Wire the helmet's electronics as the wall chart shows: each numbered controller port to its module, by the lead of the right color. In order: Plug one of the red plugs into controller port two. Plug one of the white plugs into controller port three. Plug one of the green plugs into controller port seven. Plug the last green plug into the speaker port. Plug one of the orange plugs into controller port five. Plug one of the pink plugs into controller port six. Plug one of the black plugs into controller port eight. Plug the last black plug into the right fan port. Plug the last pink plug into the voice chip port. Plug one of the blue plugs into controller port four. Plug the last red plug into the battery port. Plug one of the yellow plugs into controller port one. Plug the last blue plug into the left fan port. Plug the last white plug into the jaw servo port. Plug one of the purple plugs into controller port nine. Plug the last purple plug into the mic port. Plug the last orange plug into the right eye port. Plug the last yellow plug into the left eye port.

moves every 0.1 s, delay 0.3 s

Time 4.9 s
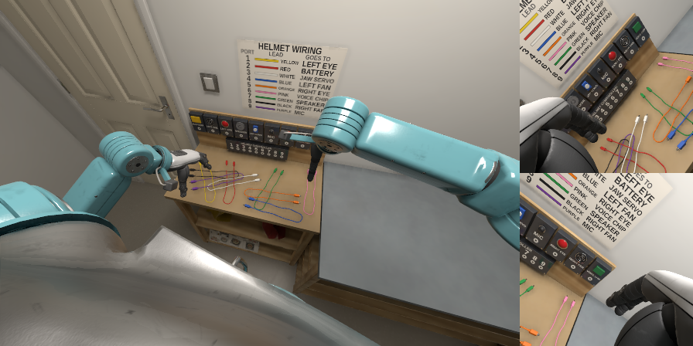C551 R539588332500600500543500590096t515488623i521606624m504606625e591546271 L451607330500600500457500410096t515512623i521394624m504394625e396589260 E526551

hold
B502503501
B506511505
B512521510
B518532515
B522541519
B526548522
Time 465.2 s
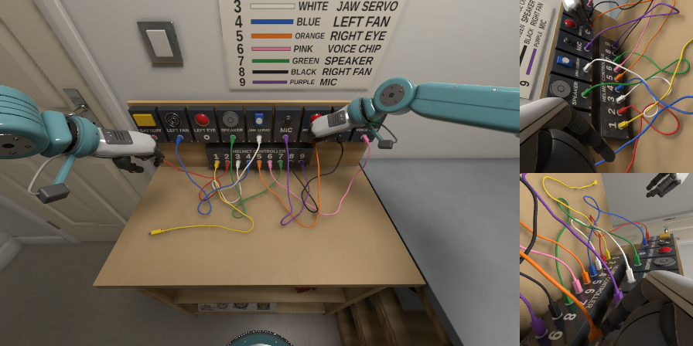C546 R542578363497582557400500494000t515541624i516561627m506536572e608524283 L433571325476591534419500442011t514472624i516435625m507456574e370521249 E500546

R503501509501499500500
R503501509
R503501508
R503501508
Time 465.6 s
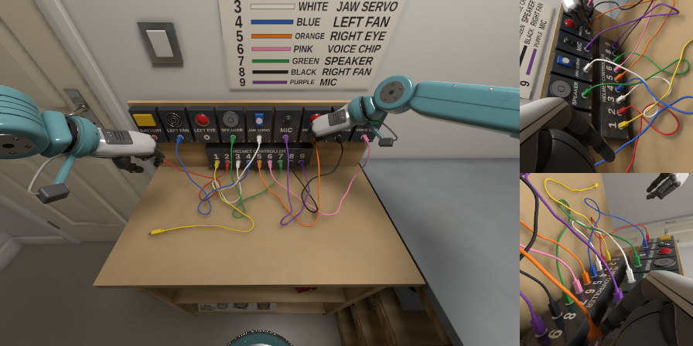C546 R542578364495583556400500491000t516542624i516562627m506536572e608526284 L433570325476591534419500442011t514472624i516435625m507456574e370521249 E500546

hold
hold
hold
hold
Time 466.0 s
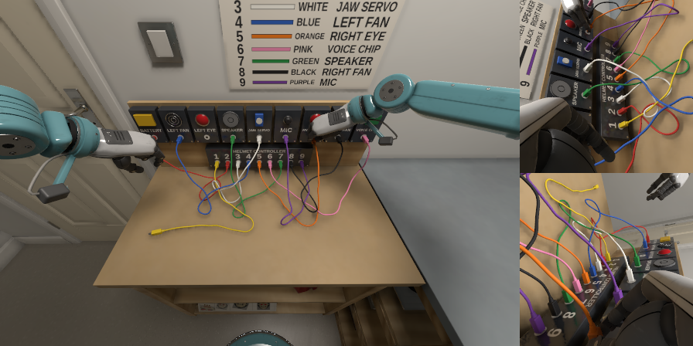C546 R543578365495583556400500490000t517542624i516562627m506536572e607526285 L433571325476591534419500442011t514472624i516435625m507456574e370521249 E500546

R501500501501502500500
R499500498501503500500
R499500498
hold
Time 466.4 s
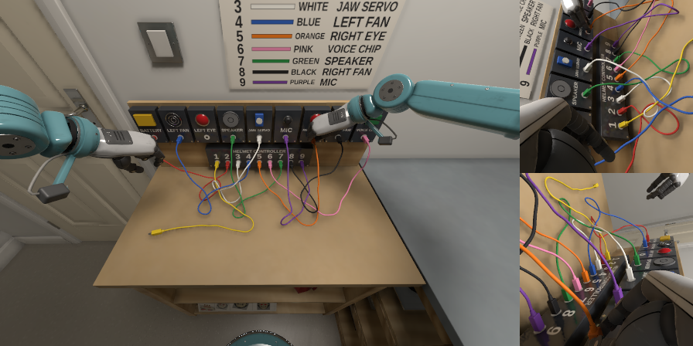C546 R543578365495582556400500491000t516542624i516562627m506536572e607526284 L433571325476591534419500442011t514472624i516435625m507456574e370521249 E500546

hold
hold
hold
R500499499
hold
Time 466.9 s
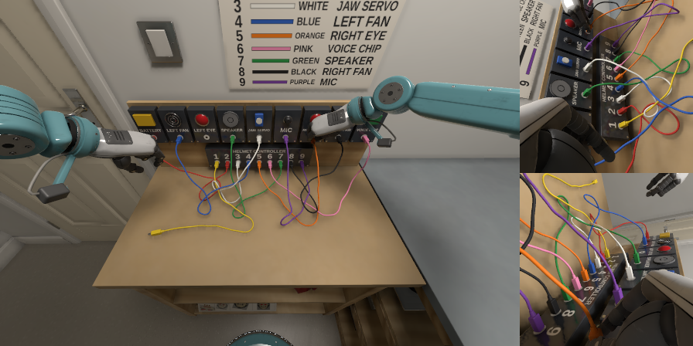C546 R542578365496582557400500493000t516542624i515562627m506536572e608525284 L433571325476591534419500442011t514472624i516435625m507456574e370521248 E500546

hold
Rt501514495i502485496 L499506496500494501500
Rt501500500i500499500 L499514492501487502500
R500499498t500499500i500501500 L498524488502478503500
R500498497t500499500i500501500 L497531484503470504500
R500492492499500500500t500499499i500501499 L497534483504466505500
R503486483499502500500t501498499i500502499e509484489 L497535483504465505500e526499547
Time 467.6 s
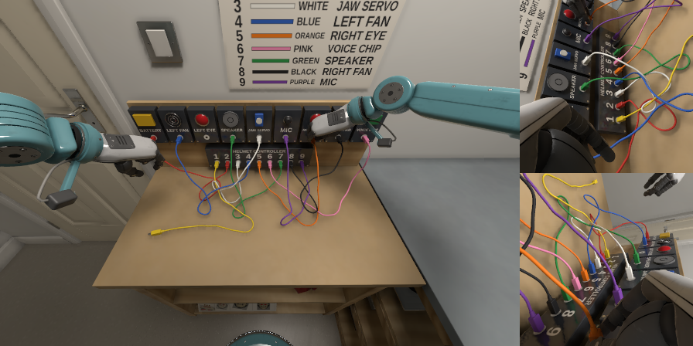C546 R542578364496582557400500493000t515540624i515564628m506536572e608525284 L433575322469590531427499431011t514472624i516435625m507456574e371522251 E500546

R512483469498509500500t500491500i499505499m500502500 L496535483503465505500e534504552
R523484456496518500500t500490501i500503499m501502500 L496535483502465506500e539511553
R532490450493526501500i500500499m501504503 L496533484501467506500
R536497450492529502500t500496500m500504502e529488453 L496530487500470506500
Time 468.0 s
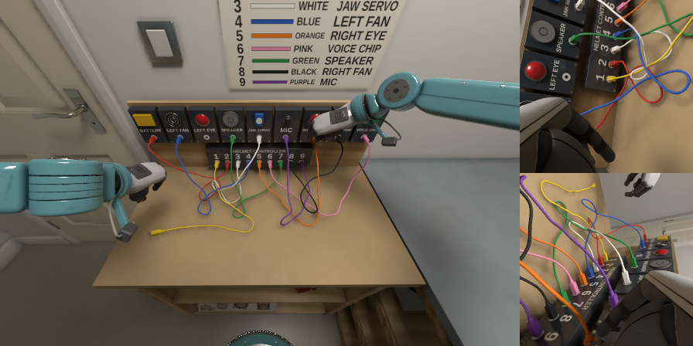C546 R543574359498583556400500496000t516538623i515565627m506536572e612518278 L431589315452586516469500405011t514472624i516435625m507456574e381523268 E500546

R535499453492529502500t500498500i500498500m500503500e532514456 L497522490499478504500
R533500459493527502500m500502500e529529462 L498514493499487503500
R526499471495521502500m500502500e519527473 L499506497499494501500
R517500482497513501500e510516483 L500502500500498500500
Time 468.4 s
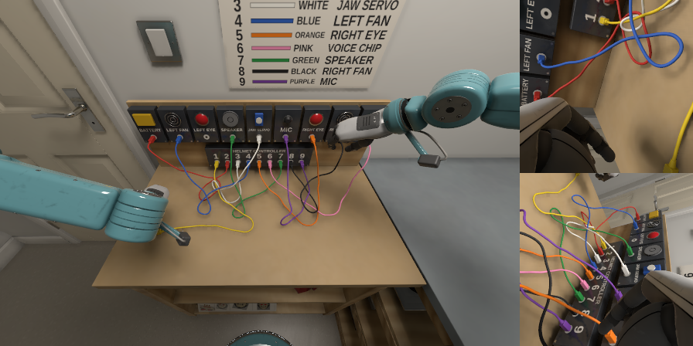C546 R558570338515587546405500532009t515529624i515567626m506541573e625513258 L429602307443582492514500401011t514472624i516435625m507456574e394531283 E500546

R508500492498506500500m500501501e504507493
R503500498m500501501
hold
hold
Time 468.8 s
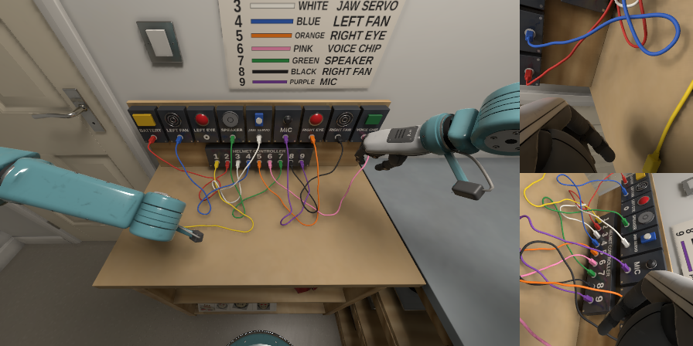C546 R567570326524590536417500555010t515528624i515566626m506543573e631522250 L428605306443581487522500402011t514472624i516435625m507456574e396533285 E500546

hold
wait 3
R500500501
hold
hold
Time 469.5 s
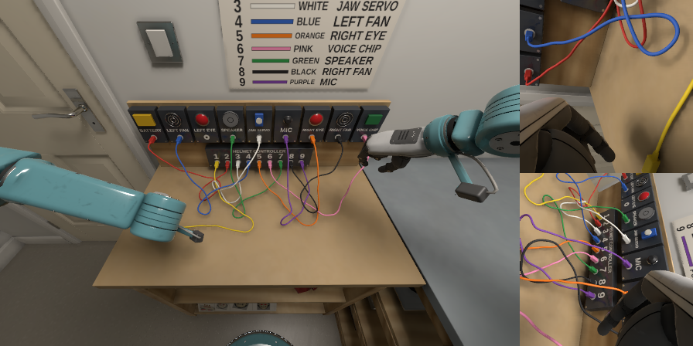C546 R568570326524591535417500556011t515528624i515566626m506543574e631522250 L428605306443581487522500402011t514472624i516435625m507456574e395533285 E500546

hold
L500512499500497501500
L500522499499495502500
L500523500
L500517500500499500500
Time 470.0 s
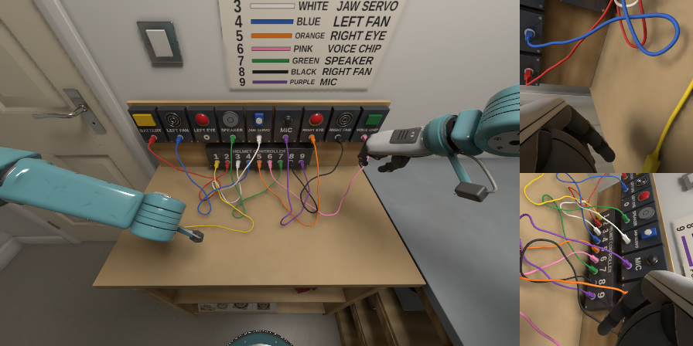C546 R568570326524591535417500556011t515528624i515566626m506543574e631522250 L428605306443581487522500403011t514472624i516435625m507456574e396534285 E500546

R500500499 L500512499
L500509499
L500505500
hold
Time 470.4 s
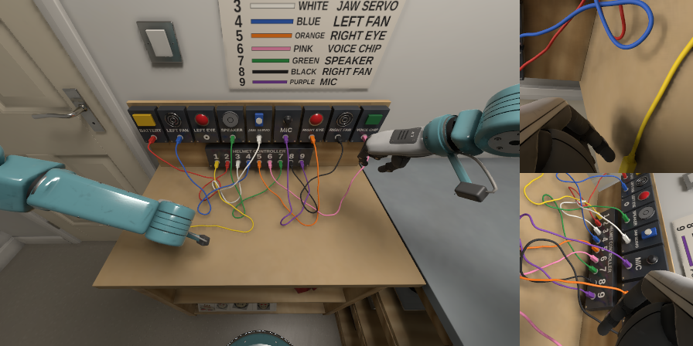C546 R568570326524591535417500556011t515528624i515566626m506543574e631522250 L428614306442580484527500404011t514472624i516435625m507456574e399540287 E500546

hold
L500501500t501497500i500502500
L500502500t501495500i500504500
L500502500
Lt500495500i500505500
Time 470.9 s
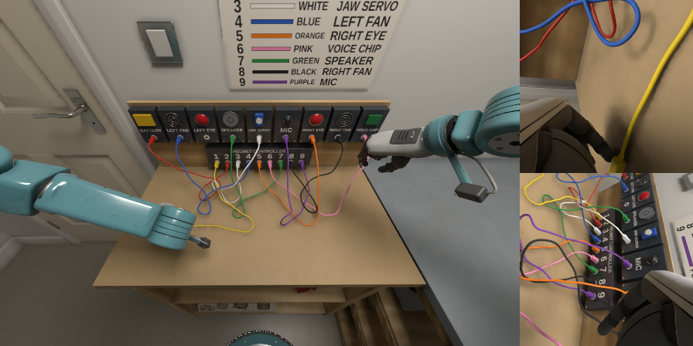C546 R568570326524591535417500556011t515528624i515566626m506543574e631522250 L428616306442580484526500404011t514472624i516435625m507456574e399541287 E500546

Lt501495500i501506500
Lt501495500i501506500
Lt500495500i501508500
Lt500495500i501509499
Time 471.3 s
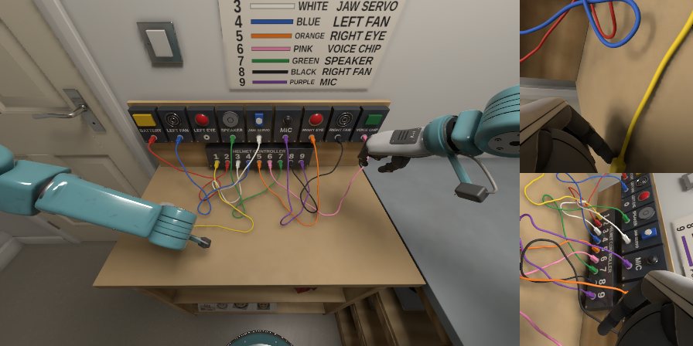C546 R568570326524591535417500556011t515528624i515566626m506543574e631522250 L428616306442580484526500404005t515467624i515437626m507456574e399541287 E500546

Lt500496498i501509497
Lt502485494i504519492m500500497
Lt503476489i505528487
Lt504473487i506530485m500500497
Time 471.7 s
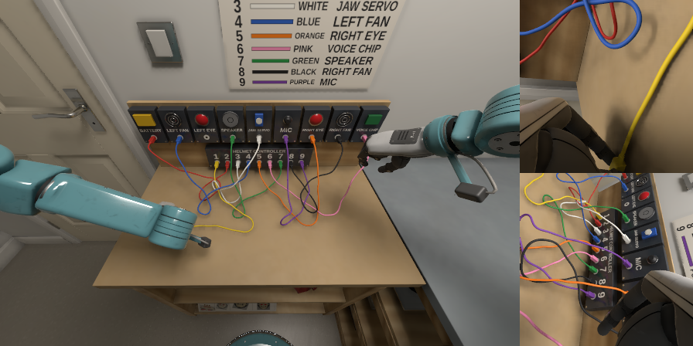C546 R568570326524591535417500556011t515528624i515566626m506543574e631522250 L428616306442580485526501404000t515463625i515439627m507456574e399541287 E500546

Lt503474488m500500497
Lm500500497
Li506530486m500500497
Li505525489m499505499
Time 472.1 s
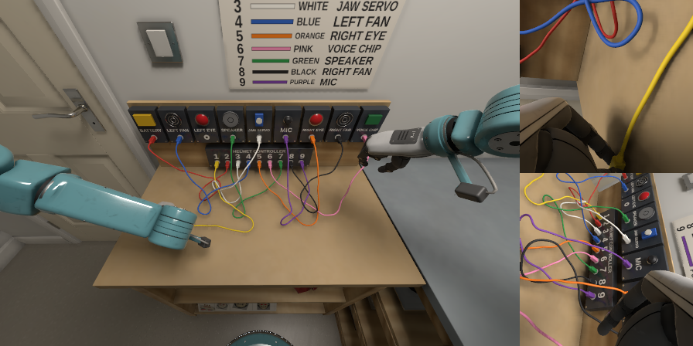C546 R568570326524591535417500556011t515528624i515566626m506543574e631522250 L428616306442580485526501404000t515461623i516441626m507456571e399541287 E500546

hold
hold
Lm500503502
Li505526489m500503503
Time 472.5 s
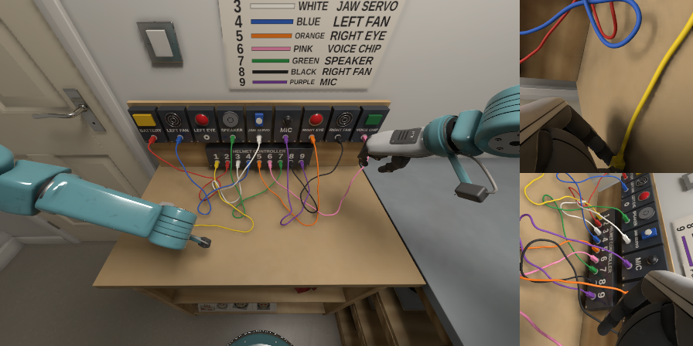C546 R568570326524591535417500556011t515528624i515566626m506543574e631522250 L428616306442580485526500404000t515461624i515440626m506460569e399541287 E500546

Li504523491m500503503
hold
hold
hold
hold
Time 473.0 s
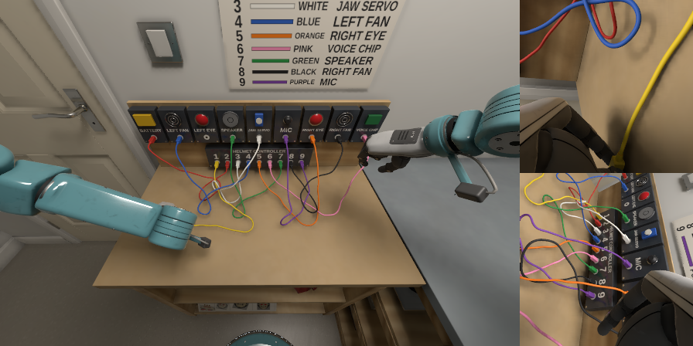C546 R568570326524591535417500556011t515528624i515566626m506543574e631522250 L428616306442580485526500404000t515460623i515440626m506464572e399541287 E500546

L500492499
L503480500500502499500e497485499
L509463503500509499500e496473498
L516451504500517499500e495467495
L524447508500526499500e493462492
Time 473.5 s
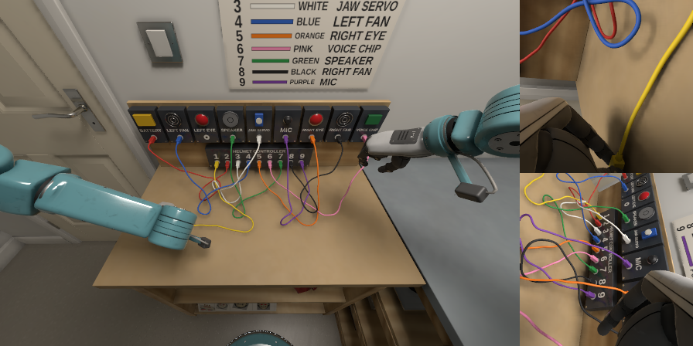C546 R568570326524591535417500556011t515528624i515566626m506543574e631522250 L429612306443581485525500403000t515460623i516439626m506464573e398538287 E500546

L528449511500534499500e490462486
L530454514499539499500e485468480
L528461518499540499500e477475473
L524471521500542500500e471486469
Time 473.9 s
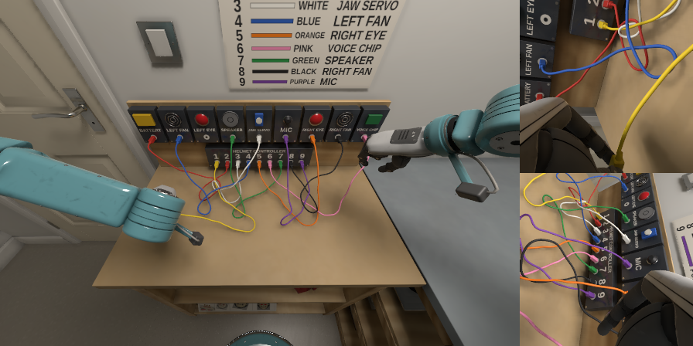C546 R568570326524591535417500556011t515528624i515566626m506543574e631521250 L437593309442581503496500400000t515460623i516439626m506464573e395522283 E500546

L520478523501542500500e469495467
L517486525500542499500e474503470
L515491527499541499500e480502476
L510496529500536499500
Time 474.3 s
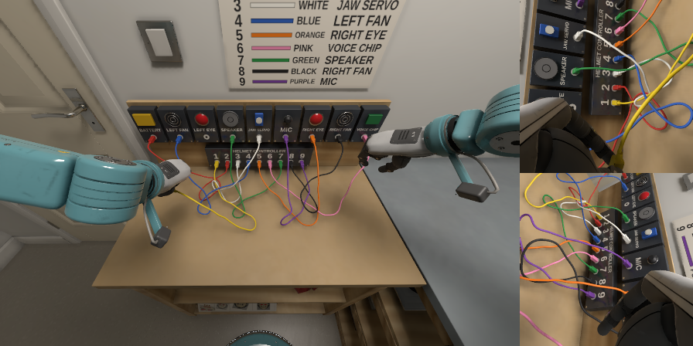C546 R568570326524591535417500556011t515528624i515566626m506543574e631522250 L448578318453581535440499420000t515460623i516439626m506464572e385515271 E500546

L507500529500530499500e499494496
L504503529500526499500e508487504
L503504531500522499500e511493511
L501506533501518499500e508510515
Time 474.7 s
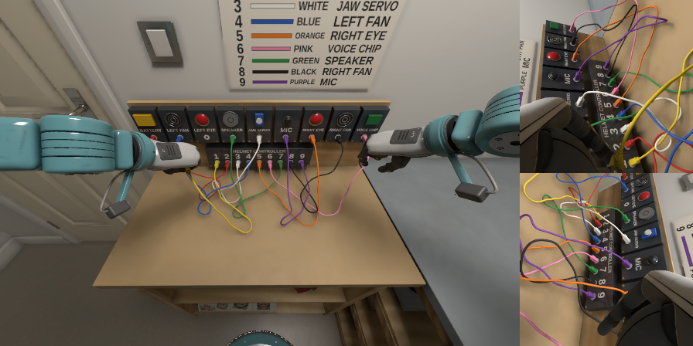C546 R568570326524590535417500556011t515528624i515566626m506543574e631522250 L455575330479582553407499464000t515460623i516439626m506464572e381515265 E500546

L500507533501516500500e504527518
L499506529501512500500e504531516
L500504522500507499500e505520512
L501502513e505509508
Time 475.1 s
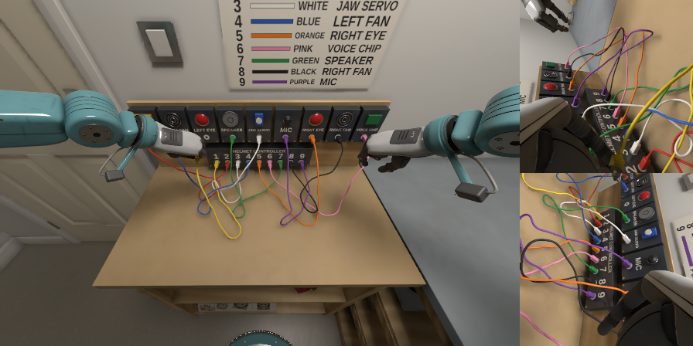C546 R568570326524591535417500556011t515528624i515566626m506543574e631522250 L457576343496582557400499494000t515459623i516439627m506464572e384517271 E500546

hold
hold
L499500500
hold
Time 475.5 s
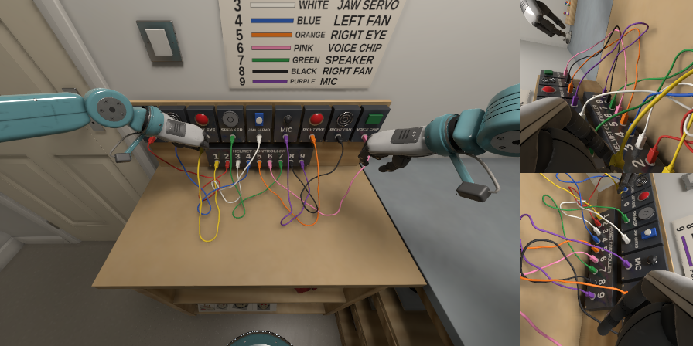C546 R568570326524591535417500556011t515528624i515566626m506543574e631522250 L457577351502582557400500503000t515459623i516439627m506464572e386523275 E500546

hold
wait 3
L500500509500499501500
L499501517501498501500
L500501518i504523491
